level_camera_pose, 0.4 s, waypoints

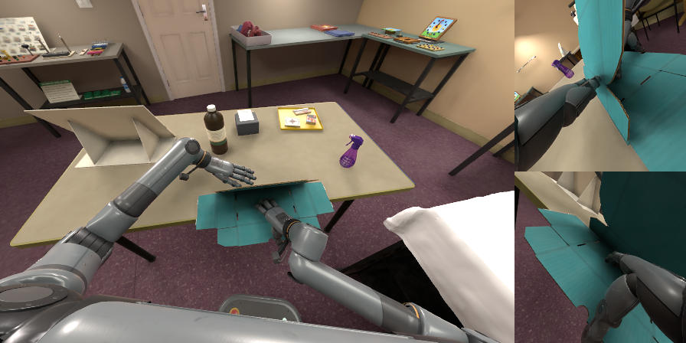R 44 606 265, -13 98 14, -46 -19 87, 96, tips 17 -37 106, 32 131 106, 6 136 105, -21 133 103. L -114 560 421, 13 99 1, -99 13 2, 29, tips 59 -103 73, 33 -143 95, 6 -153 101, -22 -144 97. Base. Head 6 49. Camera 1308, 0 75 66, 100 0 0
R511651316487598514454481587096t500500500i500500500m500500500r500500500 L471640355513599501401513502029t500500500i500500500m500500500r500500500 B500500500 E500500

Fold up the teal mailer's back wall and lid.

R511657317481594527457467584096t500501501i500498501m500483508r501495503 L471642351490599511401489506031t506503500i500501500 E499500
